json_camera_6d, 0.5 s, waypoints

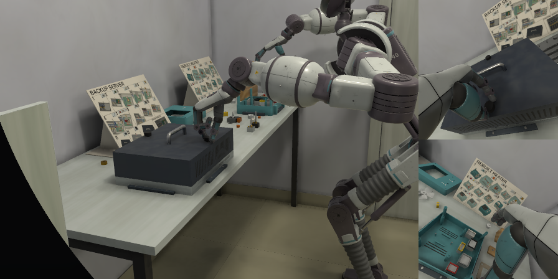R 349 -408 2381, 4 96 29, -92 -8 38, 119, tips 21 -28 143, 30 144 145, 6 145 145. L -2 -15 1452, -2 95 30, 99 6 -13, 0, tips 5 -45 153, 39 -74 155, 9 -55 88. Base. Camera 1325, -4 -96 -29
{"right": {"position": [0.349, -0.408, 2.381], "rotation": [-0.388, 0.282, -0.877, -0.921, -0.081, 0.381], "gripper": 0.119, "thumb": [0.021, -0.028, 0.143], "index": [0.030, 0.144, 0.145], "middle": [0.006, 0.145, 0.145]}, "left": {"position": [-0.002, -0.015, 1.452], "rotation": [0.142, -0.294, 0.945, 0.990, 0.058, -0.131], "gripper": 0.000, "thumb": [0.005, -0.045, 0.153], "index": [0.039, -0.074, 0.155], "middle": [0.009, -0.055, 0.088]}, "base": [0.000, 0.000, 0.000]}

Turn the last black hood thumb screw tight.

{"right": {"position": [0.349, -0.408, 2.380], "rotation": [-0.388, 0.283, -0.877, -0.921, -0.081, 0.381], "gripper": 0.119, "thumb": [0.022, -0.028, 0.143], "index": [0.030, 0.144, 0.145], "middle": [0.006, 0.144, 0.146]}, "left": {"position": [-0.003, -0.014, 1.451], "rotation": [0.143, -0.295, 0.945, 0.990, 0.058, -0.131], "gripper": 0.015, "thumb": [0.020, -0.034, 0.153], "index": [0.024, -0.085, 0.154], "middle": [0.009, -0.055, 0.087]}, "base": [0.000, 0.000, 0.000]}
